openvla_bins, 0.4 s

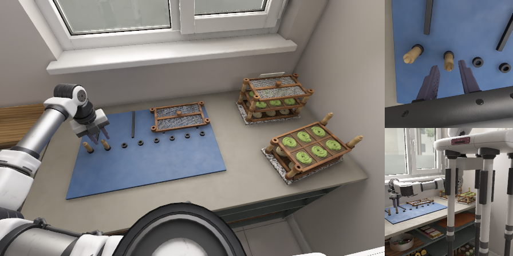R -367 43 690, 0 64 77, 80 -46 38, 34. Base. Head -10 50. Camera 1401, 0 -64 -77

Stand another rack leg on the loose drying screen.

128 146 150 128 128 128 79 128 128 128 128 128
